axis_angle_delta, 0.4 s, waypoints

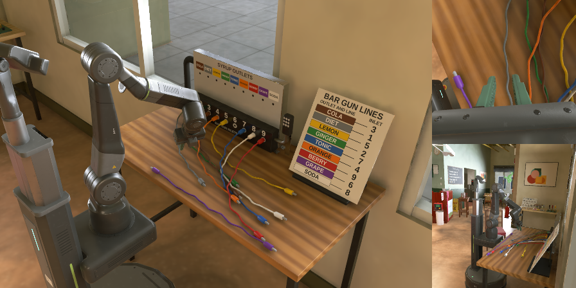R 417 -25 105, 20 47 -86, 92 -39 0, 27. Base. Camera -513 -1095 1061, 59 58 -56, 70 -72 0

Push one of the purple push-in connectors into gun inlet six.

position: -11.0 5.4 -2.2; rotation: -0.01 0.00 1.00 22.4
